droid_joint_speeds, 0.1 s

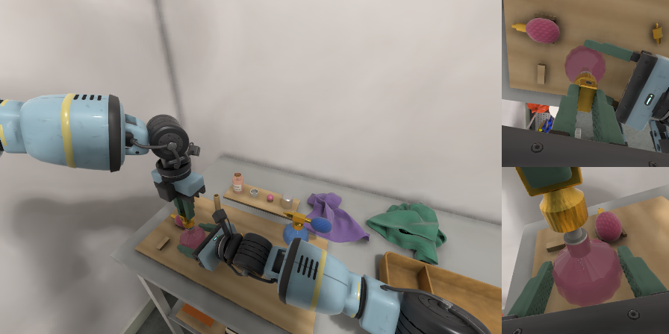R joints 84 2 -84 77 -139 19 16, 523 231 47, 34 87 -36, 93 -36 1, 72. L joints 143 39 -123 99 -72 73 32, 523 232 148, 0 1 -100, -33 -94 0, 17. Torso joints 404. Base. Camera 202 14 528, 81 13 -57, 16 -99 0

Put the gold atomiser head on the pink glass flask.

[0.00, 0.00, 0.00, 0.00, 0.00, 0.00, 0.00, 0.44, -0.05, 0.00, -0.02, 0.01, -0.05, -0.05, 0.02, 0.92, 0.000, 0.000, 0.000, 0.00]
